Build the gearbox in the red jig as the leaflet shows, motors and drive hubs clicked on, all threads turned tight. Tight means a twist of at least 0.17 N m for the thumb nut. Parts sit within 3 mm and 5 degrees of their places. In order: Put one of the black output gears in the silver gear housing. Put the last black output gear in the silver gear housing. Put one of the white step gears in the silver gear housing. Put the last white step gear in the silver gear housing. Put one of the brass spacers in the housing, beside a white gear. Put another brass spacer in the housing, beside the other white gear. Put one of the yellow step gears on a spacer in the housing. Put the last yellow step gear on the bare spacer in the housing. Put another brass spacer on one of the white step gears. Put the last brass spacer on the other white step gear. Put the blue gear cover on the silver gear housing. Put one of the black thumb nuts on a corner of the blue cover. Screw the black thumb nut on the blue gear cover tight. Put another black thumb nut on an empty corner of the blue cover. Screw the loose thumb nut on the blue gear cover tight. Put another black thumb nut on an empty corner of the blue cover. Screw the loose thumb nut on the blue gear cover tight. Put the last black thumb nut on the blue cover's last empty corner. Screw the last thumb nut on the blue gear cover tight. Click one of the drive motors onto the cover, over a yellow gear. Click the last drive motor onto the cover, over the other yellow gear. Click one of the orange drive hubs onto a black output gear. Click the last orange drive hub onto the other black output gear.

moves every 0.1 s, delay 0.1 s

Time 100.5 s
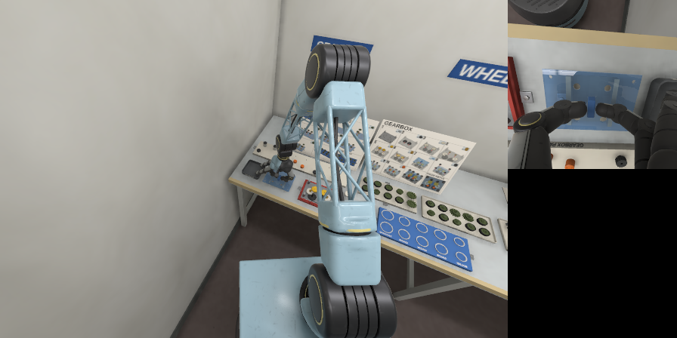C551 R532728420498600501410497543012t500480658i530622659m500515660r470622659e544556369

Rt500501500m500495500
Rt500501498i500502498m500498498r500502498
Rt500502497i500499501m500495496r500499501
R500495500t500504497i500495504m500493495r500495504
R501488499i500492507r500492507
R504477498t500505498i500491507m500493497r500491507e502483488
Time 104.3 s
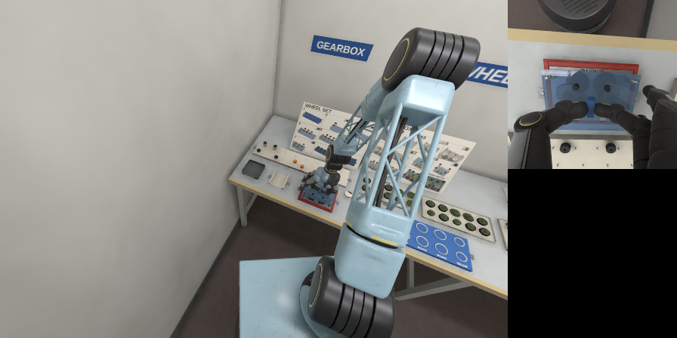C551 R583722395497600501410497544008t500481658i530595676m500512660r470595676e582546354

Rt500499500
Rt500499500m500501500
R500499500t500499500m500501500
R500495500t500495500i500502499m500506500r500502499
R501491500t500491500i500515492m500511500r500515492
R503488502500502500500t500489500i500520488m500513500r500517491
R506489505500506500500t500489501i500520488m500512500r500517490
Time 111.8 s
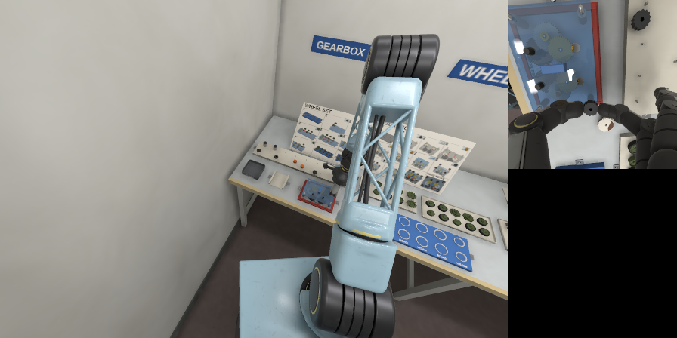C551 R605723398502600503556496583021t500474658i530610668m500519660r470611668e572549360

R500493500499501501500t500498500m500501500
R500490501498501501500t500496500m500503500
R501490501498502501500t500493500i500505497m500509500r500504497
R502493503498501501500t500491500i500509493m500511500r500509493
R504497506t500490504i500511492m500513501r500511492
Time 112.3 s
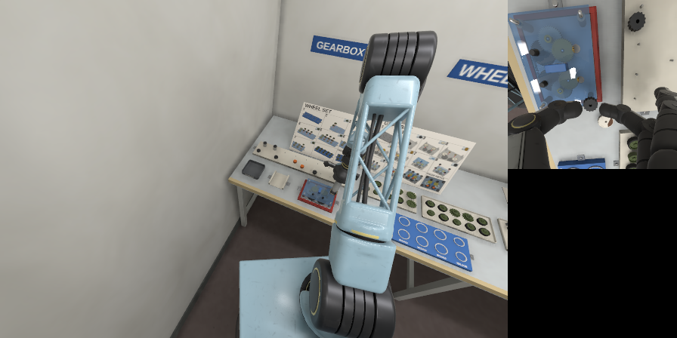C551 R605719399501600501557499582029t500471658i530611667m500522660r470611667e569547359

R506500508t500489509i500509493m500512506r500509493
R506501508t500490513i500506495m500511510r500506495
R505501506t500488515i500503497m500508513
R504500505t500491510m500509512r500502498
Rt500495506i500504496
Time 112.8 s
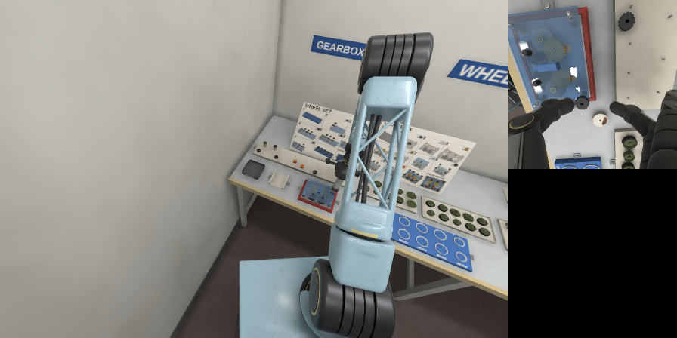C551 R607719402500600500557500582062t500455670i530622659m500541670r470623658e570549361

Rt500497503
Rt500501500
hold
Rt500503498
Rt500501499
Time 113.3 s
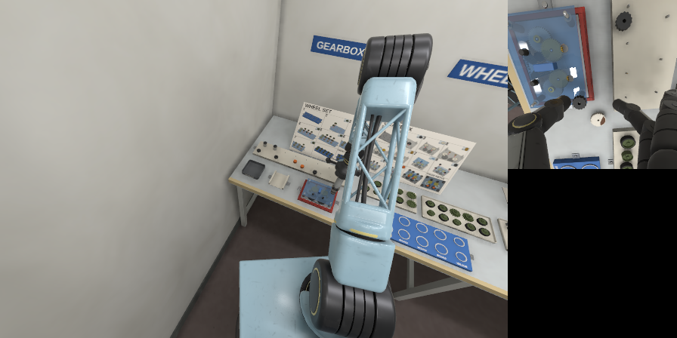C551 R608719402500600500557500582074t500450677i530622660m500547678r470624657e570549361

R499500502
R497500511500501501500
R496500519
R501500523
R507500521e495510508
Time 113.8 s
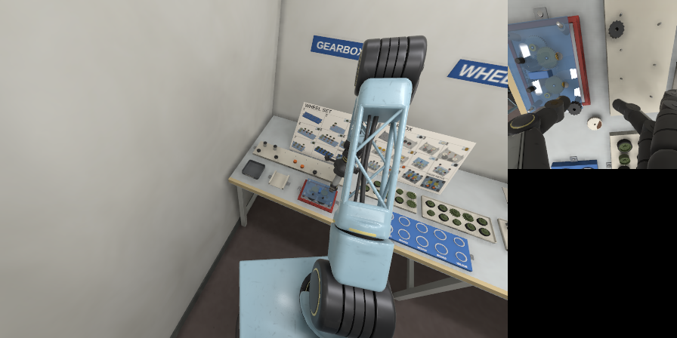C551 R606719407499600499558501581076t500448676i530622660m500547678r470624657e569550362

R516500516t500505500
R522500510
R525500498t500507500
R524499487t500506500
R516500478t500502500
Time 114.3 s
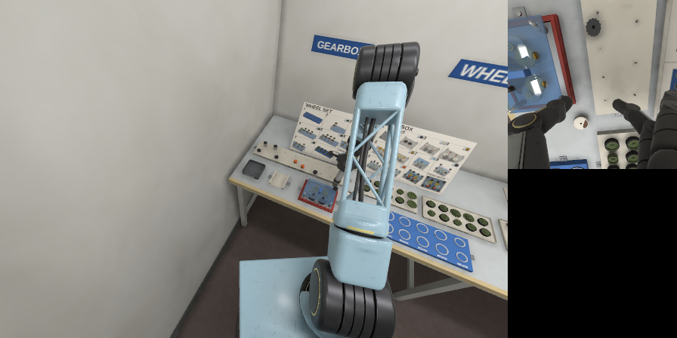C551 R614719412499600499559501580070t500454676i530622660m500547678r470624657e570554364

R503500477t500498500
R492500480t500497500
R485500484t500495500
R479500492500500500500t500492501
R475500502t500491501
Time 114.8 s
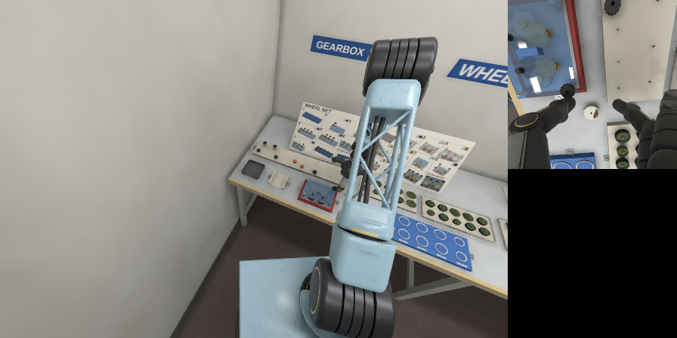C551 R614719403500600500558500582067t500457675i530622660m500547678r470624657e573551361

R476500513t500493501
R485500520t500497500
R498500521t500501500
R507500520
R516499516t500504500
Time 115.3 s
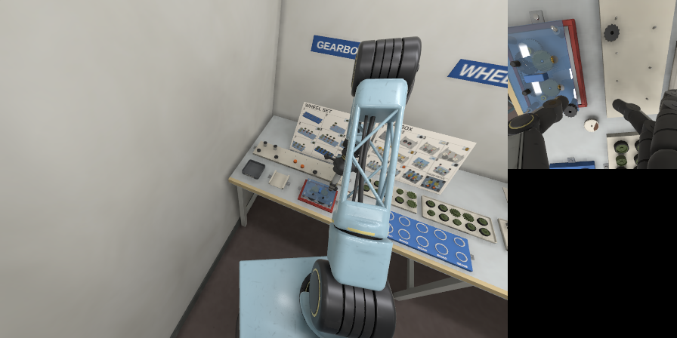C551 R607719409500600500558501581079t500445676i530622660m500547678r470624657e568551363

R522500509t500506500
R524500497t500508500
R523500486t500507500
R518500477
R505500476
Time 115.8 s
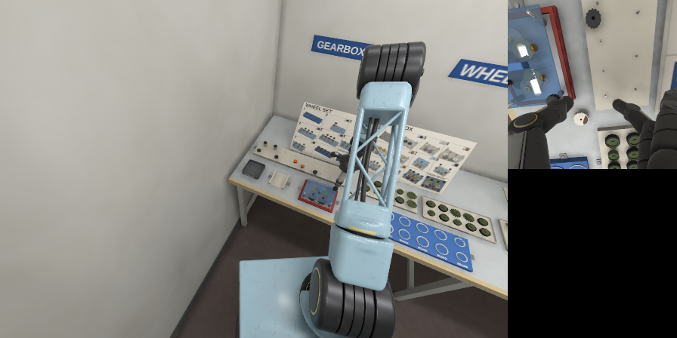C551 R616718411499600500560501580069t500455676i530622660m500547678r470624657e572554364

R492500480t500497500
R484500484
R479500493t500493500
R475500502t500492500
R477500513t500494500
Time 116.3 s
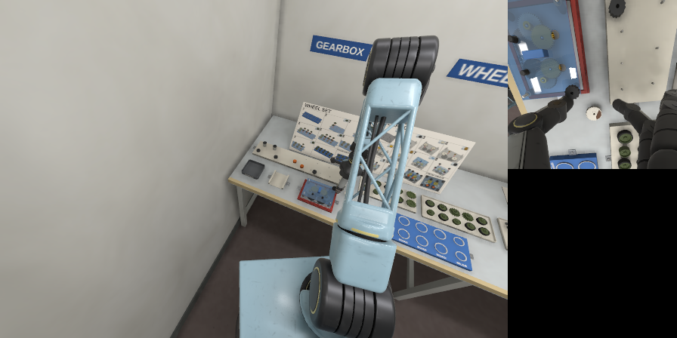C551 R611718403500600500558500582072t500451676i530622660m500547678r470624657e573550361

R485500520
R498500521
R507500519t500502500
R516500515t500504500
R522500509t500506500
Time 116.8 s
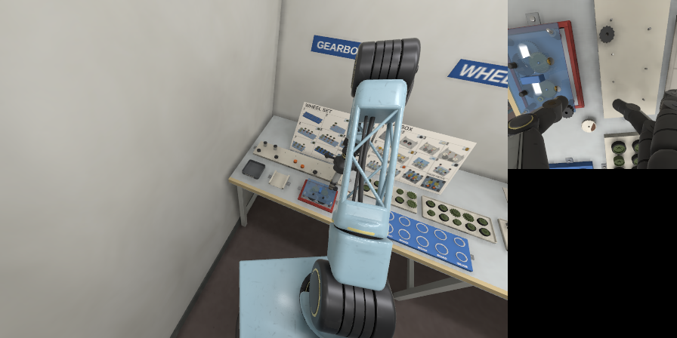C551 R608718411499600500558501581079t500444676i530622660m500547678r470624657e568552364

R525500498t500508500
R524500487t500506500e513499497
R517501477
R504500477
R492500480t500498500
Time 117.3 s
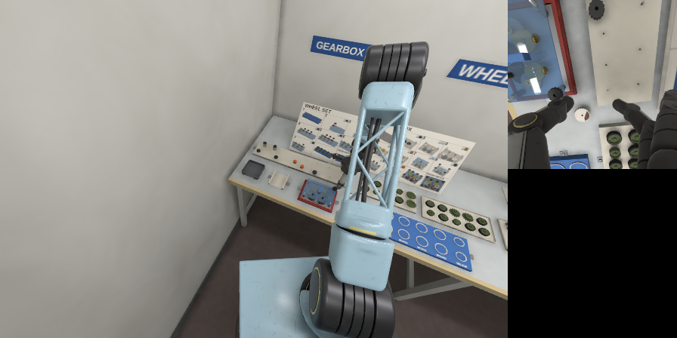C551 R617719408499600500559500581069t500455675i530622660m500547678r470624657e573554364

R484500484t500496500
R479500493t500494501
R476500502t500493501
R477500513t500495501
R485500520t500499500
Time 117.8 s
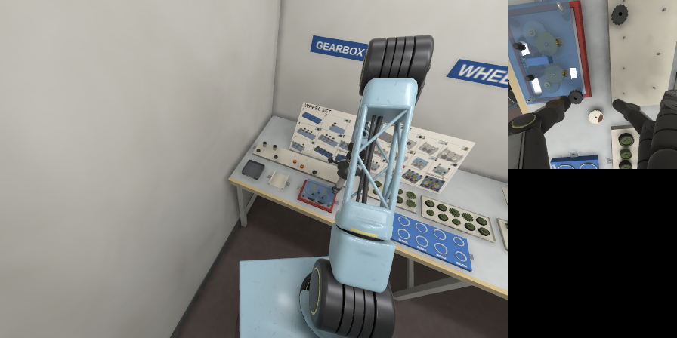C551 R609719404500600500558500582075t500448676i530622660m500547678r470624657e571550361

R497500522
R507500521t500503500
R515500516t500505500
R522500509t500507500
R525500498t500509499
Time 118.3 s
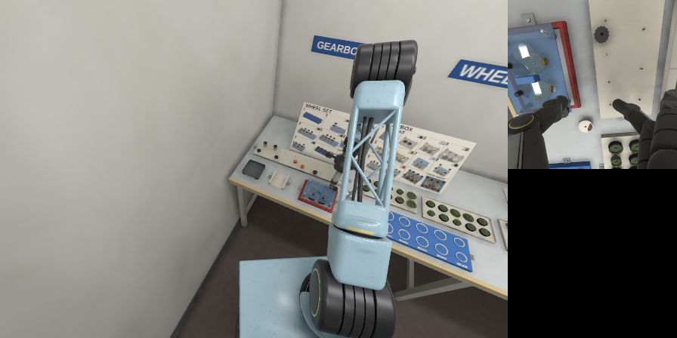C551 R609719413499600500559501581078t500446676i530622660m500547678r470624657e568553364

R524500487
R517500478t500502500
R504500477
R492500480t500497500
R484500484t500496500
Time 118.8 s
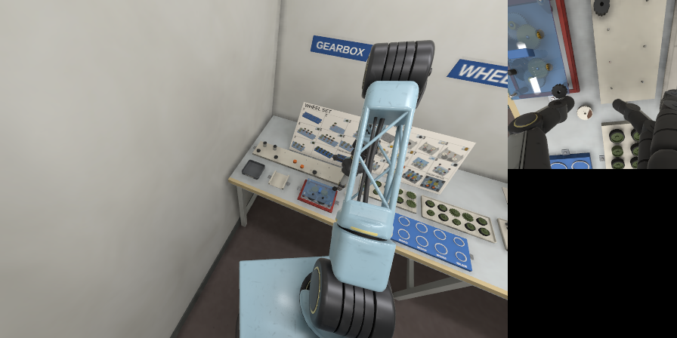C551 R617719407500600500559500581068t500456675i530622660m500547678r470624657e574552362

R477500491t500494500
R474500496t500492501
R480500501t500494501
hold
R501500500t500500501
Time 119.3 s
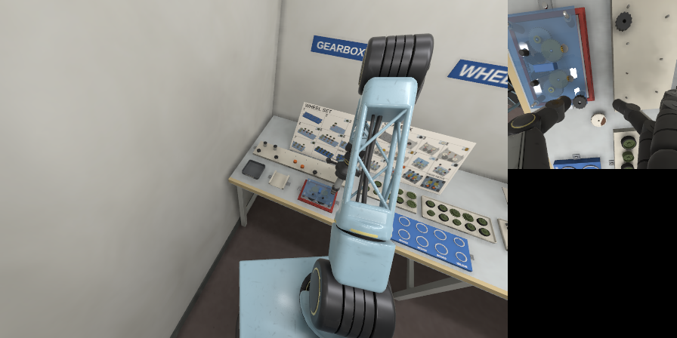C551 R608719402500600500558500582074t500449676i530622660m500547678r470624657e571549361

Rt500501500
R499500502
R497500510t500502499
R496500517
R499500521
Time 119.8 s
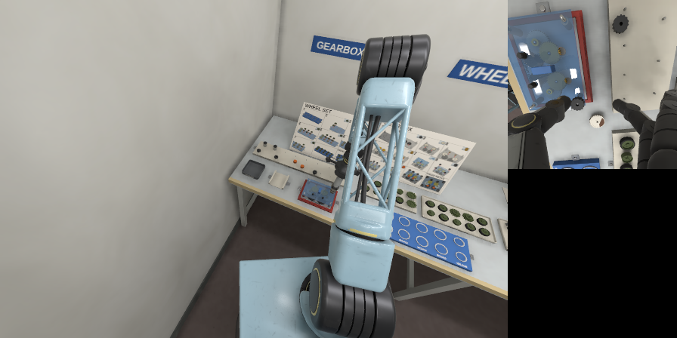C551 R607719405499600500558500581075t500449676i530622660m500547678r470624657e569550362

R505500521
R512500518t500504500
R518500512t500506500
R522500503t500507500
R524500494t500506500
